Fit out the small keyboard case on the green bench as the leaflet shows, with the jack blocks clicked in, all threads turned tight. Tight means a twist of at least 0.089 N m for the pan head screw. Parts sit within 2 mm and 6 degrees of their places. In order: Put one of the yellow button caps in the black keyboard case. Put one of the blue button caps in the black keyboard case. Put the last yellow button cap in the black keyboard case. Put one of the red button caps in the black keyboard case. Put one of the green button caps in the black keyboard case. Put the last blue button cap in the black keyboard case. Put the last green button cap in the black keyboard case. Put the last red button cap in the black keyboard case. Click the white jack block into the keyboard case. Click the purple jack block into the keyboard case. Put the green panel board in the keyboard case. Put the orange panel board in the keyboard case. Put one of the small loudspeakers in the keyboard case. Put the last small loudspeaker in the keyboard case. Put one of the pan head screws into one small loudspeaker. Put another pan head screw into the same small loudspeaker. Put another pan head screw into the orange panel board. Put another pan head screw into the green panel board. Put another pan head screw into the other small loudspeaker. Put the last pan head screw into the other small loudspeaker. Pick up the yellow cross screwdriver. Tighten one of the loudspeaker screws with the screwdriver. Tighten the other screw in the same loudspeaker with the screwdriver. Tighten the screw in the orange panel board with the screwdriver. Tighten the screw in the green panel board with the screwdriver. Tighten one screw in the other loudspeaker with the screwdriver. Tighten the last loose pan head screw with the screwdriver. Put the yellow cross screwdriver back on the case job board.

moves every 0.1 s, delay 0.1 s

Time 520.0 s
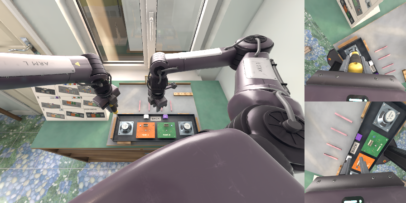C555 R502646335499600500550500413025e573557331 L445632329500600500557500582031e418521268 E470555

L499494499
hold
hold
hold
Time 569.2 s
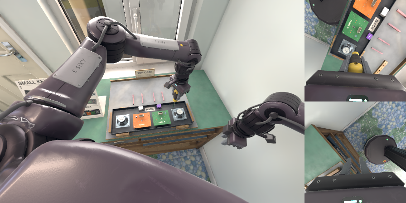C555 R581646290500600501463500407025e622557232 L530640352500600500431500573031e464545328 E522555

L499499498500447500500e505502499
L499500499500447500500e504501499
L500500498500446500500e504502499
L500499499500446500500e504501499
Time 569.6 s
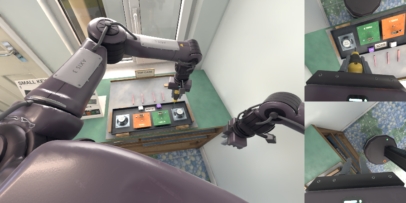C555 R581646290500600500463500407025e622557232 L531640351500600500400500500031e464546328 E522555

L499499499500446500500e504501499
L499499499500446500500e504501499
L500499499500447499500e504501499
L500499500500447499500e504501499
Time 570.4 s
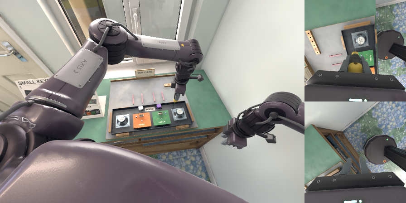C555 R581646290500600501463500407025e622557232 L531640352500600500506500400031e465546328 E522555

L498499500500450500500e504501499
L498503500500469499500
L499506499500493499500
L499504499500521500500
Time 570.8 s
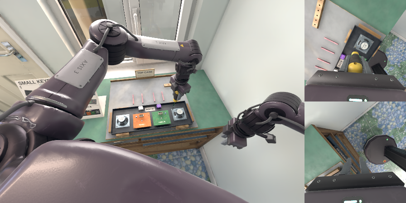C555 R581646290500600501463500407025e622557232 L531641352500600500550500414031e465547328 E522555

L499502499500543500500e507491497
L499502498501553500500
L498502498501555500500
L498502499500555500500
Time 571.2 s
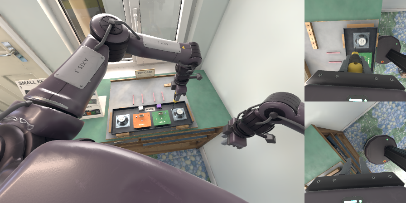C555 R581646291500600501463500407025e622558232 L532641352500600500481500402031e467543327 E522555

L498502499500555500500
L498502498501555500500
L497502498501555500500
L497502499501555500500e503496498
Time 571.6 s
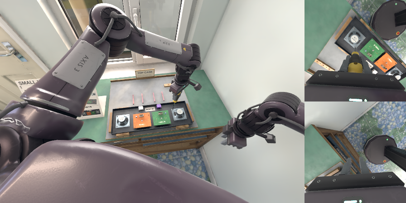C555 R581646291500600501463500407025e622558232 L531641352500600500416500446031e469537325 E522555

L497502500500555500500e502500499
L497502500500555500500e501503500
L497502500501555500500e500504501
L497502500501555500500e500505501
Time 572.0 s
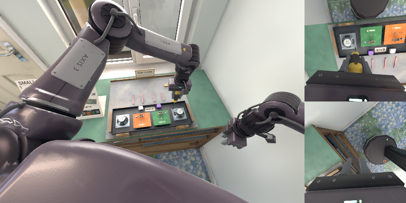C555 R581646291500600501463500407025e622557232 L531641352500600500403500525031e468537325 E522555

L497502500501555500500e501505501
L498502501501555500500e501502500
L498502501500555500500e502503500
L498502501500554500500e502503500
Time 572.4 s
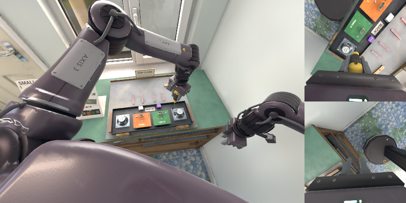C555 R581646291500600501463500407025e622558232 L531641352500600500452500588031e468538326 E522555

L498502501501555499500e502502500
L498502501501555499500e501502500
L499502501501555500500e502504500
L499502501501555500500e503504500
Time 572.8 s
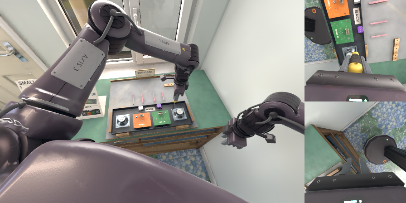C555 R581646291500600501463500407025e622558232 L531641352500600500531500595031e468538326 E522555

L499502501500555500500
L499502500500554499500
L499502499501551499500
L499502499501533500500
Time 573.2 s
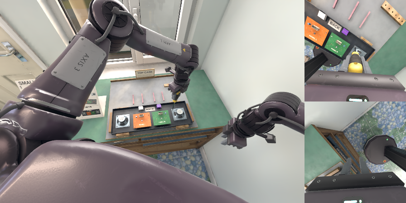C555 R581646291500600501463500407025e622558232 L531642353500600500590500545031e470534324 E522555

hold
hold
hold
L498498500
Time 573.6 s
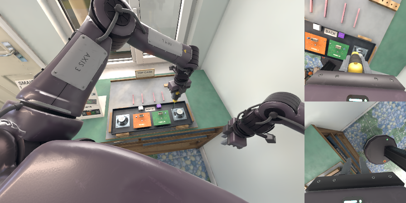C555 R581646291500600501463500407025e622558232 L531642353500600500594500535031e471533323 E522555

L498495499500497499500
L498494499500478500500
L498496499501458500500
L498499499501448500500
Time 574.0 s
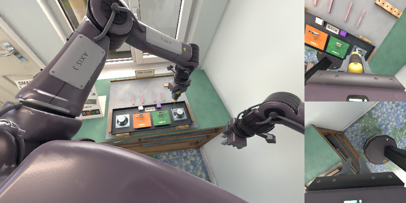C555 R581646290500600501463500407025e622557232 L531640352500600500577500564031e469534324 E522555

L498500498500446500500
L498500498499447500500
L498499499500447499500
L498499498500446499500
